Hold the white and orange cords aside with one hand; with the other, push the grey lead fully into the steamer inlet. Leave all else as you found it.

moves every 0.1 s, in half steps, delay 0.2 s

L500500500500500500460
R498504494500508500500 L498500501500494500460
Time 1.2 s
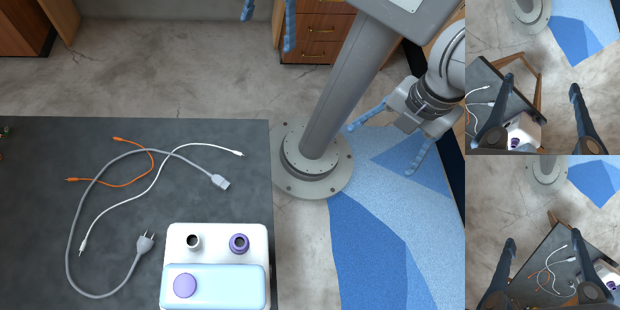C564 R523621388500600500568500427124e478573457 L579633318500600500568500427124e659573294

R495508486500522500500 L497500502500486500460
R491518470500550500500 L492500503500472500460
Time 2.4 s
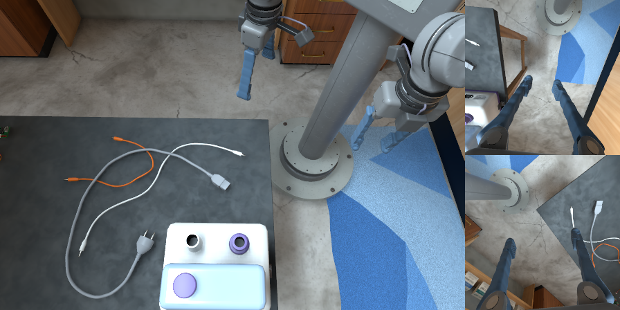C564 R516635366501600501446501416124e481587440 L574633320500600500600500494046e653576293

R477548421498634501460e528528449 L483500507500424500500
R477548421498632501460e528522449 L481500508500424500500
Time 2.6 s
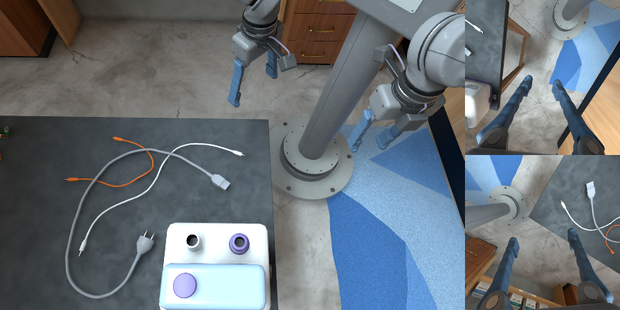C564 R514639359501600501419501441098e483592436 L572633321500600500599500515046e651577293

R477548421498632501460e531522447 L481500508500424500500
R477548421499634503500e534518447 L481500508500424500500
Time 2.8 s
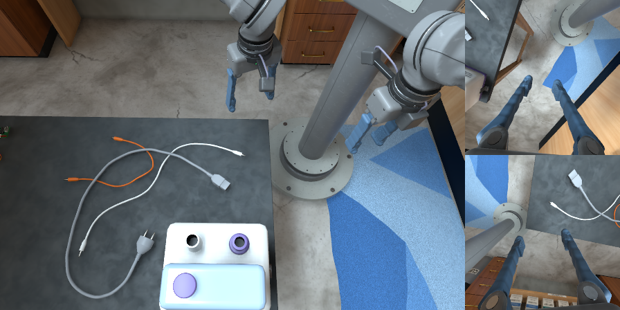C564 R512642353501600501404501473084e485594431 L571633321500600500594500535046e649578292

R477546421499634503500e536514446 L481500508500424500500
R477546421499634503500e539514444 L483500507500424500500
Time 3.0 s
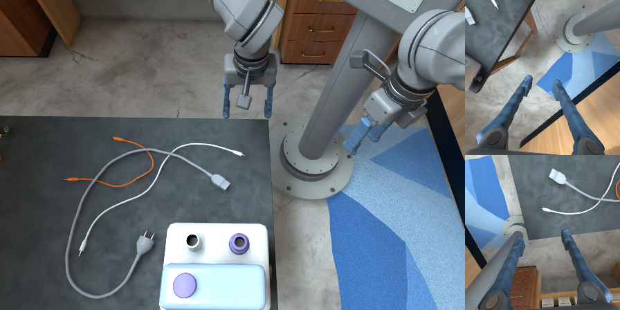C564 R511646347501600501400501509080e487596427 L570633322500600500585500553046e648579292

R477546421498632501500e543512443 L484500509500424500500
R475548422498634501500e548514443 L482500510500424500500
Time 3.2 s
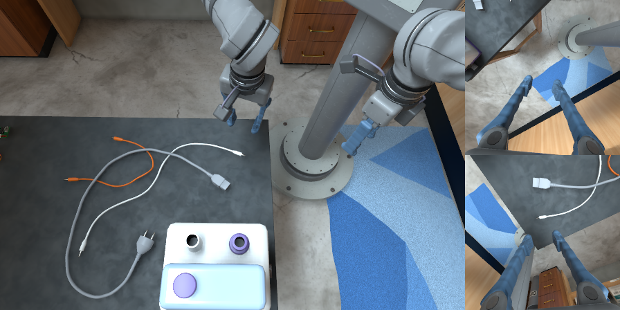C564 R509649343501600501407501536045e490597422 L568633322500600500575500566046e646580292

R475548422498634501500e553510439 L481500508500424500500
R476548419499634503500e562512435 L481500508500424500500
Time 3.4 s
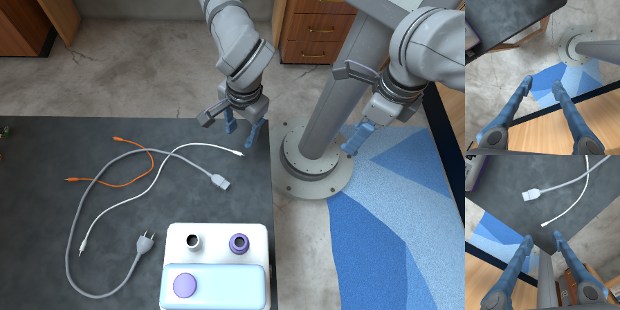C564 R507654335501600501431500573044e494598418 L567633323500600500556500583046e644581292

R476546419498632504500e570506429 L481502508500424500500
R477546421498630504500e581506427 L483500507500426500500
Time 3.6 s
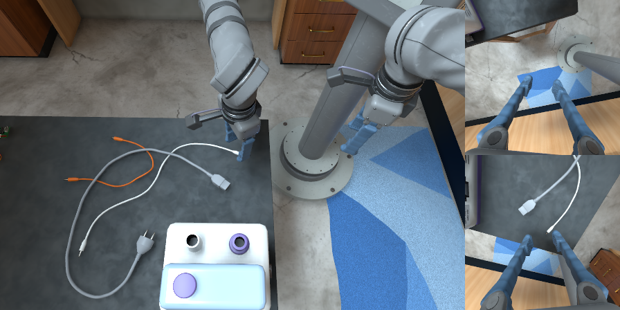C564 R505657329502600501462500592044e498599413 L565633324500600500538500593046e642582292

R478544426499626503500e595496422 L483502507500430500500
R482536435498610501500 L486500507500440500500
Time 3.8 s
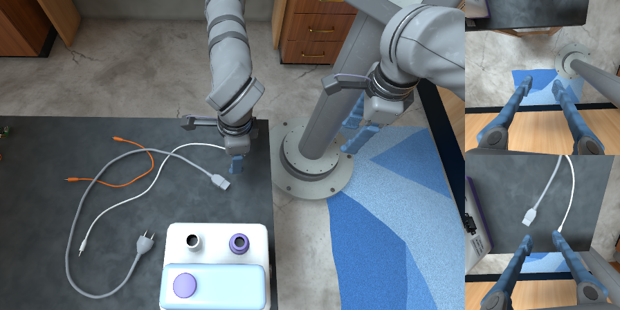C564 R503661323501600501497499600044e503599407 L564633324500600500518500598046e640584293

R485528447498586501500 L489500505498452501500
R489516466498556504500 L493500505500468500500
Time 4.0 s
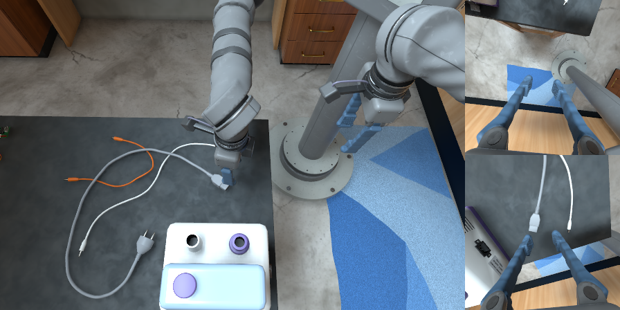C564 R501665317501600501531499595044e510599401 L563633325500600500499500600046e638585293

R494508480498530504500
L498500501501492502500
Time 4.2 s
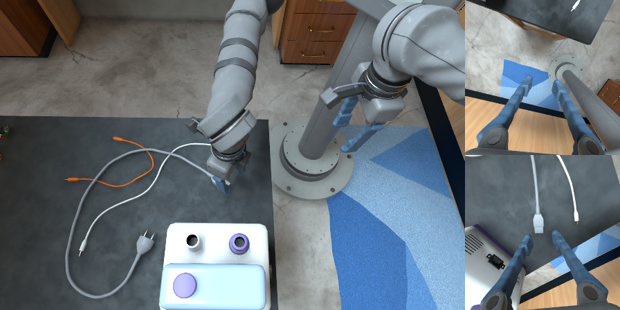C564 R500667313502600501552498585044e519598395 L562633325500600500486500599046e637586293

hold
hold
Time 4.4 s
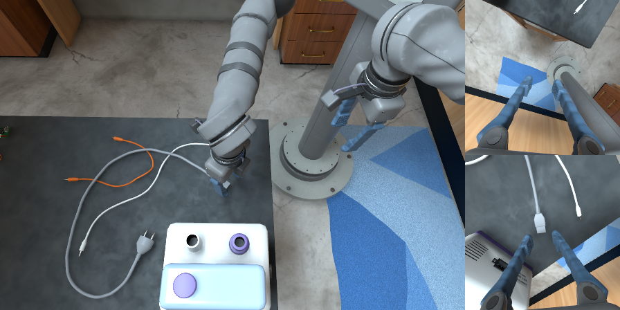C564 R500668312501600500559499581044e524598391 L562633326500600500481500598046e636587293

hold
R500502500499500498500 L497500499
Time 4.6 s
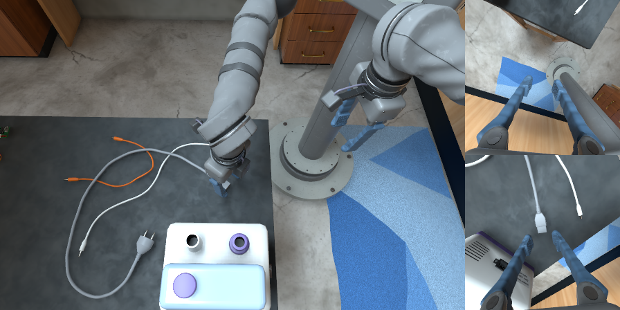C564 R500668312500600500559500580044e525598391 L562633326499600500480499598046e636587293

R498516501494500492500 L491502504503500501500
R498532504489500484500 L480506506508500502500
R496546505486500480500 L468510513515500504500
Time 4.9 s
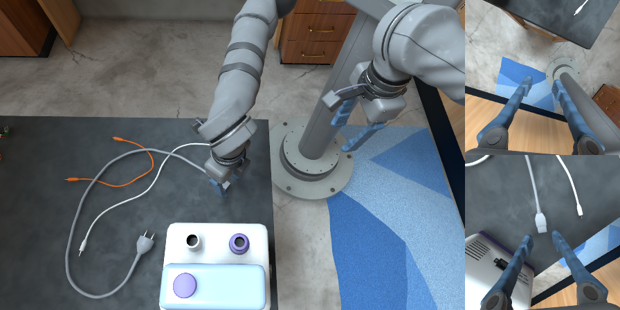C564 R500668311500600500559500581044e525598391 L562633326499600501480499598046e636587293

R501550504487500482500 L457514515521500505500
R501542502 L450516520525500507500
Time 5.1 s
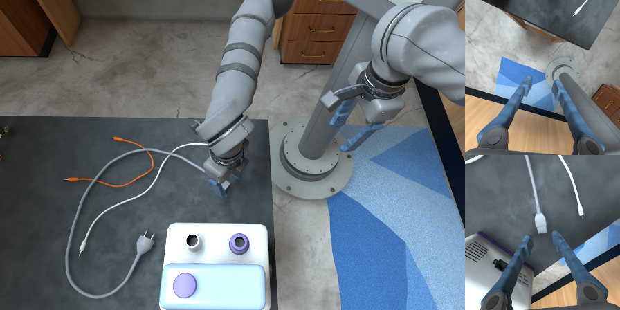C564 R500670312503600498559500581044e522599393 L560633326499600502480498598046e636588293

R503530501494500495460 L448516519525500507500
R502516499496500498460 L444516522526500509500
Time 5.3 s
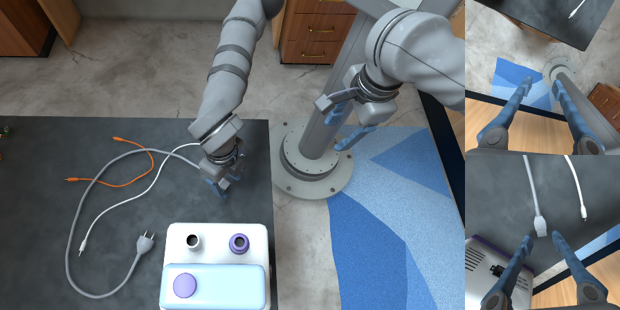C564 R499673312509599494559500581044e518603396 L557634327498600507480493598046e634590293

R500508500499500498460 L446516520526500509500
L444516522527500508500
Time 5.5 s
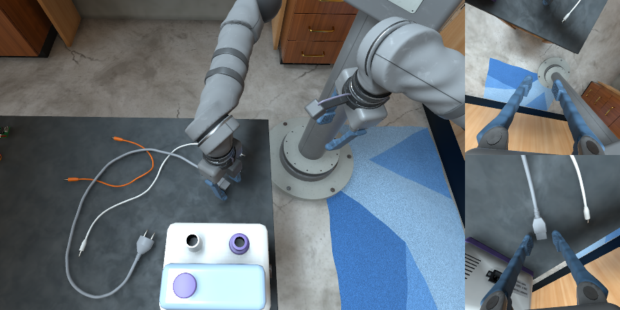C564 R500676312511599492559500581044e517605397 L553636329496599514481486597046e632593294

R500498500497498499460 L446516520526500506500
R500488507488494501500 L448516519525500507500
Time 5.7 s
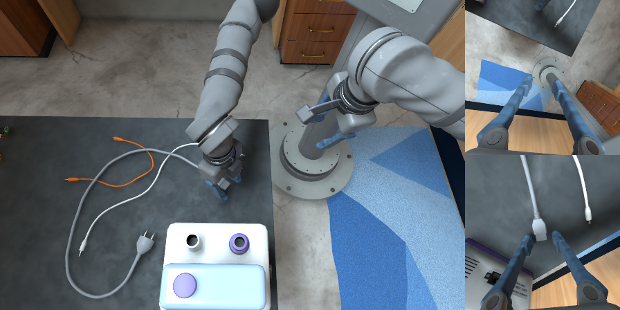C564 R500677312511599492559500581041e517606397 L549637330494598520481479596046e630596294

R500478517480488502500 L452514519522500507500
R501470529470482502500 L454514517522500507500
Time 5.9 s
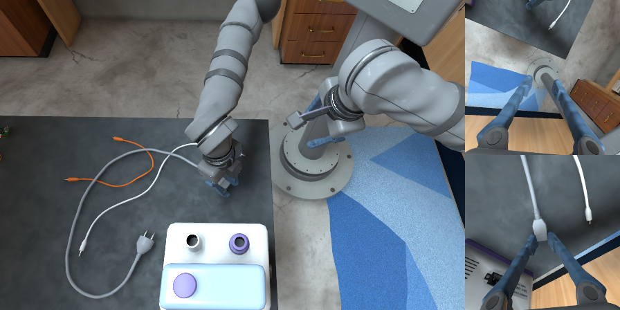C564 R500677312511599492559500581022e517605397 L546638331493596526481473595046e627598295

R504464541457476501500 L454514517522500507500
R505462550448470499500 L452514519522500507500
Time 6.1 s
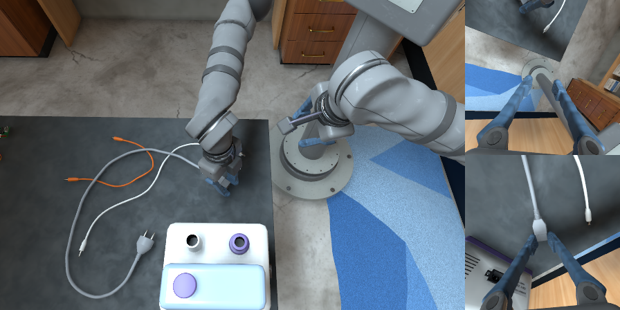C564 R500676313511599488557504582021e511608402 L541639333491594534482465592046e625601296

R505462557440466498500 L448514519523500508500
R506464561436464498500 L448514519525500507500
